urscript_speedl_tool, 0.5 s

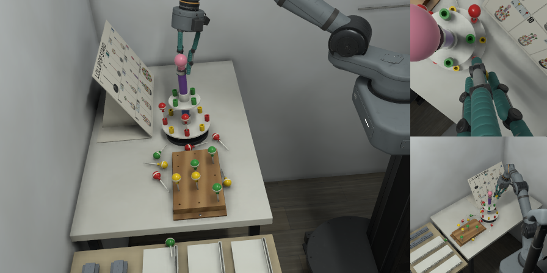R -107 700 1218, -17 96 -23, -98 -18 -1, 24. Base. Camera 906, -3 63 78, 100 4 0

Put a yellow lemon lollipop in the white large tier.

speedl(in_tool([0.018, 0.067, 0.121, -0.02, 0.11, -0.35]), a=5)
rq_move(223)
set_base([0.000, 0.000, 0.000])
